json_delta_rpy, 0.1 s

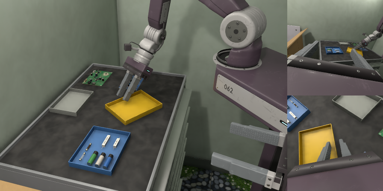R 336 -461 984, 59 10 -80, 17 -99 0, 30. L 347 76 1170, 49 -87 -7, -87 -49 -7, 110. Camera 695 357 1548, -41 -74 -54, -87 48 -1

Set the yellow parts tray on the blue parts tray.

{"left": {"position": {"x": -0.3, "y": 0.3, "z": 0.1}}}
